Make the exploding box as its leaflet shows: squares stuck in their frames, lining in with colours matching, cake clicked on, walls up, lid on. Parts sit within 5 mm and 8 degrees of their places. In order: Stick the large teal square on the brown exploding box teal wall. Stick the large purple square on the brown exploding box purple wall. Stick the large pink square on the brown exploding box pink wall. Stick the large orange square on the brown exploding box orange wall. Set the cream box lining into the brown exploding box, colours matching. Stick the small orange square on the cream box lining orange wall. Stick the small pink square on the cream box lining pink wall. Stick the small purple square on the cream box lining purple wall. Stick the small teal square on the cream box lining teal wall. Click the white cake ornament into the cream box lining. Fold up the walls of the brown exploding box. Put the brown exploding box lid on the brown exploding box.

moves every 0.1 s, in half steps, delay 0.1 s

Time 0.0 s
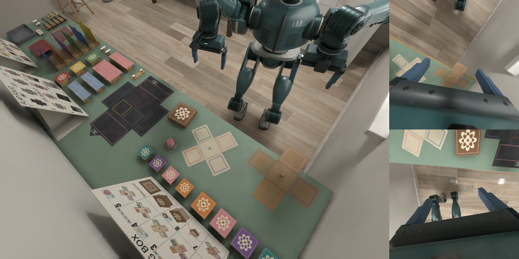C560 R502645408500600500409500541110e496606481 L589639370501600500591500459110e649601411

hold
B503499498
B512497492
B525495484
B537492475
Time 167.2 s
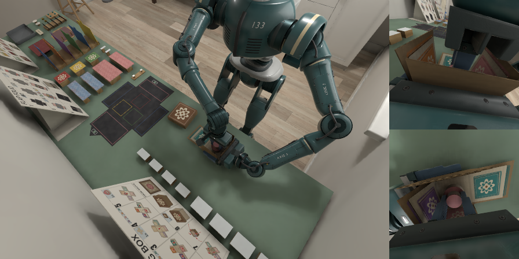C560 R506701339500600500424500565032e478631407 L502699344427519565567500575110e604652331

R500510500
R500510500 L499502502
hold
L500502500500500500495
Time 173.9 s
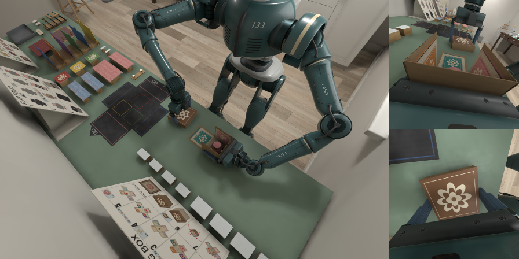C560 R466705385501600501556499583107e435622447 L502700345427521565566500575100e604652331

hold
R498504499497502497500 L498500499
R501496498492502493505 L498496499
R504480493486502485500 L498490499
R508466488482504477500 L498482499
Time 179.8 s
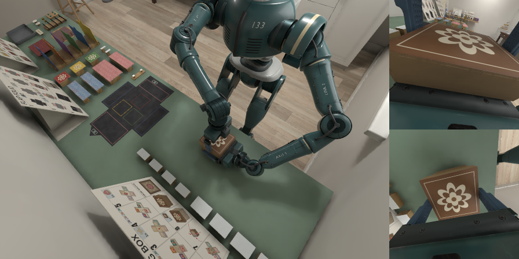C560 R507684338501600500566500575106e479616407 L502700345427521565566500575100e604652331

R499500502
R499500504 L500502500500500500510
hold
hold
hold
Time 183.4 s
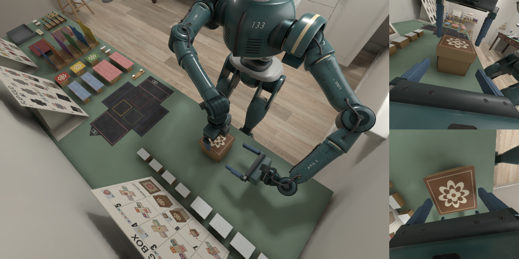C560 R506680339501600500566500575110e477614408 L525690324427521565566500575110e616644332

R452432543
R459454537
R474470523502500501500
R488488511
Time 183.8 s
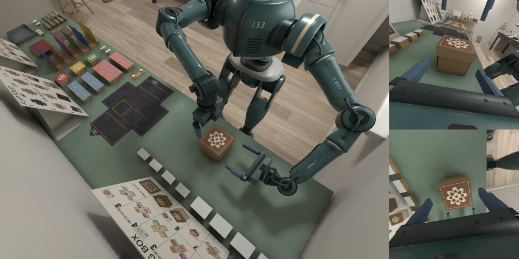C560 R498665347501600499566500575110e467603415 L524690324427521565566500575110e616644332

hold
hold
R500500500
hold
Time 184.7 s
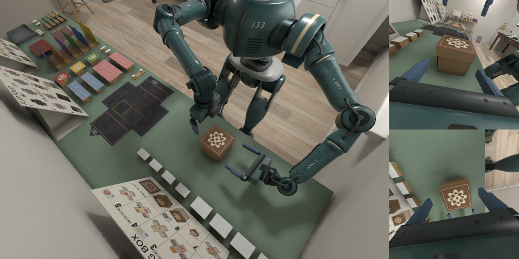C560 R496664348501600500566499575110e466602416 L524690324427521565566500575110e616644332

done
